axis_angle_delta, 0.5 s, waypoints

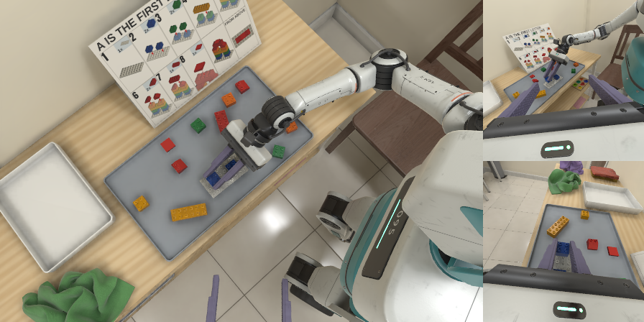R 508 51 63, 28 75 -60, 94 -35 0, 30. L 303 221 243, 41 -82 -41, -89 -46 2, 128. Camera 357 168 1029, 11 -20 -97, -86 -50 0

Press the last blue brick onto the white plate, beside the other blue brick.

right position: 0.0 0.0 -0.9; gripper: 0.0
left position: 0.0 0.0 0.0
